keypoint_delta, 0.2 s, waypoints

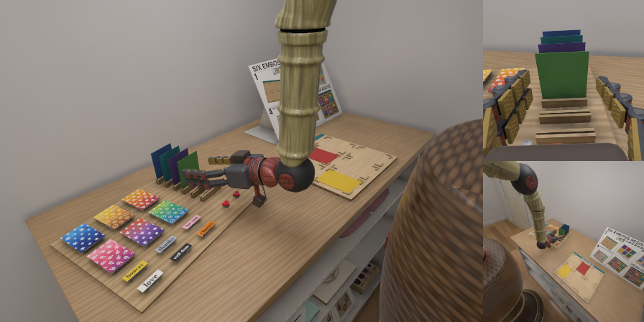R -126 406 687, -80 25 54, 56 0 83, 86. Base. Camera 489, -2 49 87, 100 5 0

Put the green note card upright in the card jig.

R484505511499501500500501500 B500500500
